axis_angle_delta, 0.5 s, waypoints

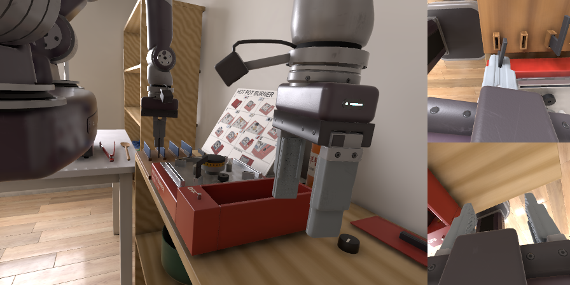R 350 -313 149, 0 0 -100, -26 -97 0, 69. L 307 187 102, 0 0 -100, 97 -22 0, 3. Base. Camera 158 -492 262, 41 88 -22, 91 -41 7

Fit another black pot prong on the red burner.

right position: 0.0 0.0 0.0
left position: 1.6 -4.0 2.0; rotation: -0.01 0.00 -1.00 49.6; gripper: 0.0
base: 0.0 0.0 0.0
